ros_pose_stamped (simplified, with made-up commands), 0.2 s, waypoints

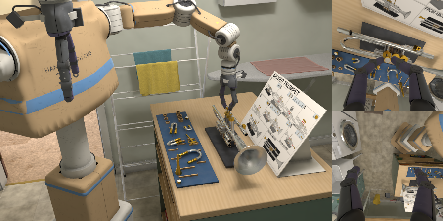R 297 -258 568, 0 0 -100, -57 82 0, 126, tips 0 -74 146, 0 74 147. L 418 492 184, 0 0 -100, 80 -60 0, 14, tips 0 15 146, 0 -15 147. Base. Camera 728 -716 784, -40 80 -44, 91 42 -6
right_pose: {position: {x: 0.2974, y: -0.2583, z: 0.5684}, orientation: {x: 0.297, y: -0.955, z: -0.001, w: 0.000}}
right_gripper: {position: 0.1261}
right_thumb: {thumb_x: 0.0000, thumb_y: -0.0744, thumb_z: 0.1461}
right_index: {index_x: 0.0000, index_y: 0.0736, index_z: 0.1467}
left_pose: {position: {x: 0.4183, y: 0.4918, z: 0.1836}, orientation: {x: -0.896, y: -0.445, z: -0.001, w: 0.001}}
left_gripper: {position: 0.0142}
left_thumb: {thumb_x: 0.0000, thumb_y: 0.0154, thumb_z: 0.1463}
left_index: {index_x: 0.0000, index_y: -0.0153, index_z: 0.1472}
base: {forward: 0.0000, left: 0.0000, turn_left: 0.000}

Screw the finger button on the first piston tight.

right_pose: {position: {x: 0.2974, y: -0.2583, z: 0.5685}, orientation: {x: 0.294, y: -0.956, z: -0.003, w: 0.002}}
left_pose: {position: {x: 0.4178, y: 0.4922, z: 0.1834}, orientation: {x: -0.918, y: -0.397, z: 0.000, w: 0.001}}
left_gripper: {position: 0.0107}
left_thumb: {thumb_x: 0.0000, thumb_y: 0.0147, thumb_z: 0.1460}
left_index: {index_x: 0.0000, index_y: -0.0139, index_z: 0.1466}
base: {forward: 0.0001, left: 0.0002, turn_left: -0.001}
